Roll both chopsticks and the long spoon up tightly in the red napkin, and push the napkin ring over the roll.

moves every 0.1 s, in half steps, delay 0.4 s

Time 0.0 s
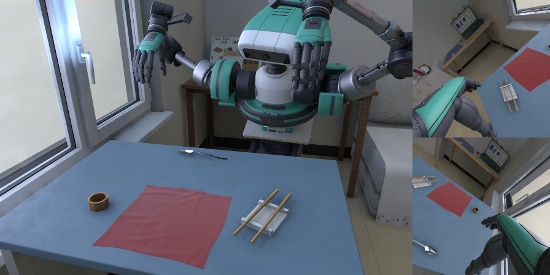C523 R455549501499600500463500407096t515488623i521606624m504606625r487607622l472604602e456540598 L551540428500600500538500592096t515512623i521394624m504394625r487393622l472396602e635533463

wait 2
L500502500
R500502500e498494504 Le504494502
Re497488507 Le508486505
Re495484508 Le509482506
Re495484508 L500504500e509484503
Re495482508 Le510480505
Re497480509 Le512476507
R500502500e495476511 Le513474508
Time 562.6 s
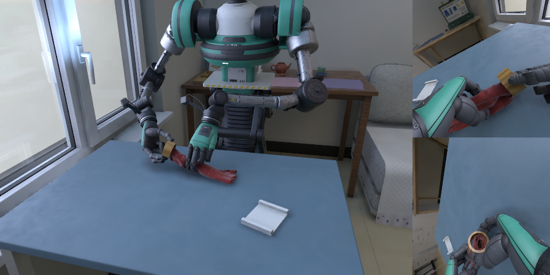C523 R462604474577510437458582461045t514515624i523575626m506575625r490543556l478542551e434573599 L483613466477597507528500596014t515471625i524443626m506441626r490460566l478461559e585572507

Lt500496500i500504499m500505500
Lt500493500m500505500
Lt500496499m500502499
Lt500491498i498505498m500503498r500500499
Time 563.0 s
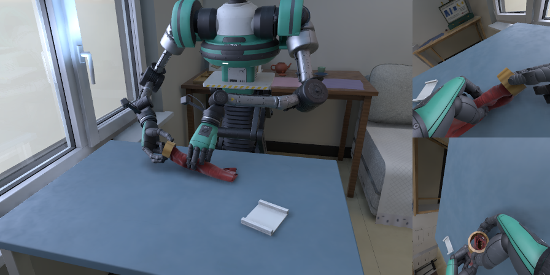C523 R462604474577510437458582461045t514515624i523575626m506575625r490543556l478542551e434573599 L483613466477597507528500596002t515466624i524449626m506448626r490460566l478461559e585572507

Lt501486495i497507497m499506496r500500497l501499498
Lt501483495i497508497m499508496
Lr500500497l501499497
Rt503519497 Lr500500497
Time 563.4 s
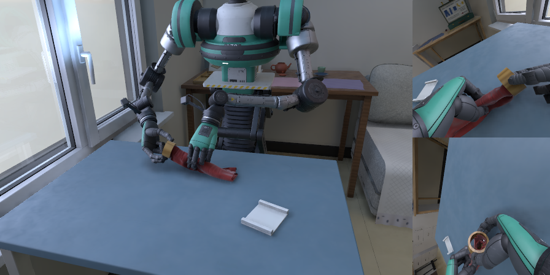C523 R462604474577510437458582461045t514515624i523575626m506575625r490543556l478542551e434573599 L483613467477597507528500596001t515466626i525450626m506451626r490460566l478461559e585572507

Ll500500498
Lr500500497l500500498
Ll500500498
Lr500499497l500499498
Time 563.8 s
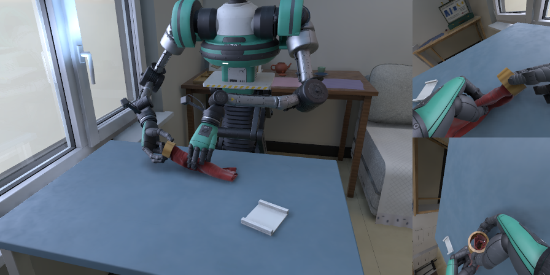C523 R462604474577510437458582461045t514515624i523575626m506575625r490543556l478542551e434573599 L483613467477597507528500596000t515465625i524451625m506451626r490460563l479460557e585572507

R500496500 L500496500501500502500r500499497l500499498
R501492502 L501490497501500504500l500499498
R501488502 L500486496502500506500r500499498l500499498
R501488502t500519497 L500484496500500506500
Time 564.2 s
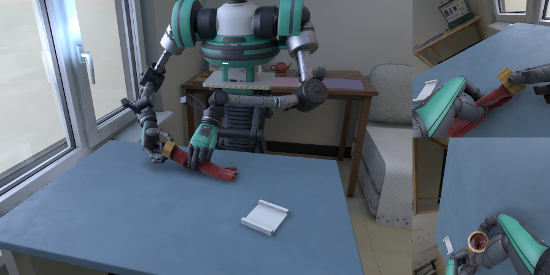C523 R462604474577510437458582461045t516515624i523576626m506574625r490543556l478542551e434573599 L483613467477597507528500596000t515465625i524451625m506451626r490460560l479460554e585572507

R501490502 L499486496500500506500r500499499
R504494500 Lr500499499
R506498500
R508500499
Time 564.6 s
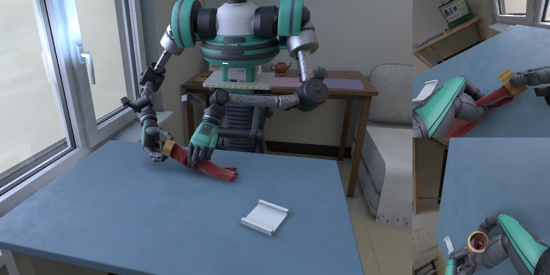C523 R462602474577510437458582461045t516515624i523576626m506574625r490543556l478542551e434573600 L483611466474596508528499596000t515465625i524451625m506451626r490458557l478459552e586572507

R510502498
R509502496
R509502496
R510502498
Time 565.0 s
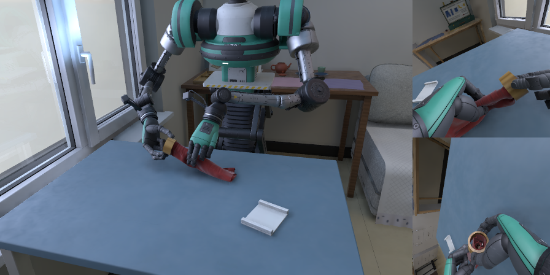C523 R463601474577510437458582461045t515515624i523575626m506575625r490543556l478542551e434573600 L483610466472596508528500596000t515465625i524451625m506451626r490458556l478458551e587572507

R508502499
hold
hold
hold
